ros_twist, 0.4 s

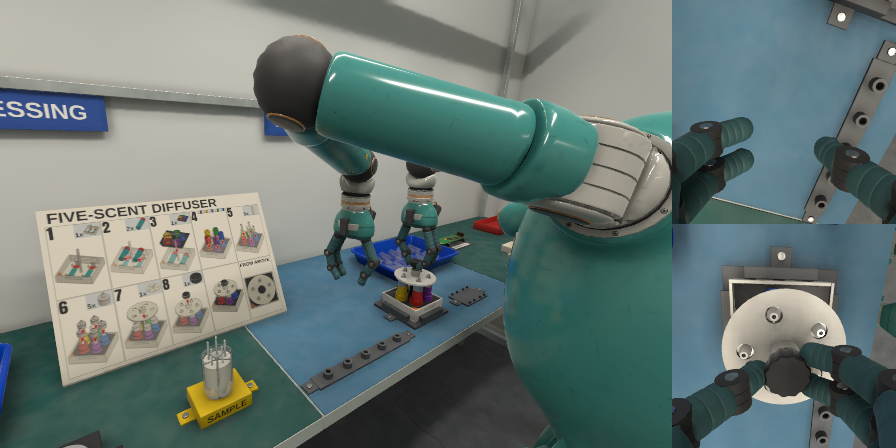R 357 55 131, -6 -1 -100, -99 -10 6, 19, tips 0 -18 145, 12 18 146, -12 18 146. L 383 240 131, 0 0 -100, -96 -27 0, 39, tips 0 29 145, 12 -28 146, -12 -28 146. Base. Camera -100 679 436, 75 -60 -28, -62 -79 5

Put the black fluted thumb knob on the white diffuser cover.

right_twist: {linear: {x: -0.003, y: -0.002, z: -0.003}, angular: {x: -0.01, y: -0.01, z: -2.15}}
right_gripper: {position: 0.004}
right_thumb: {thumb_x: 0.000, thumb_y: 0.000, thumb_z: 0.000}
right_index: {index_x: 0.000, index_y: 0.000, index_z: 0.000}
right_middle: {middle_x: 0.000, middle_y: 0.000, middle_z: 0.000}
left_twist: {linear: {x: 0.000, y: 0.000, z: 0.000}, angular: {x: 0.00, y: 0.00, z: 0.00}}
left_gripper: {position: 0.039}
left_thumb: {thumb_x: 0.000, thumb_y: 0.000, thumb_z: 0.000}
left_index: {index_x: 0.000, index_y: 0.000, index_z: 0.000}
left_middle: {middle_x: 0.000, middle_y: 0.000, middle_z: 0.000}
cmd_vel: {linear: {x: 0.000, y: 0.000}, angular: {z: 0.000}}
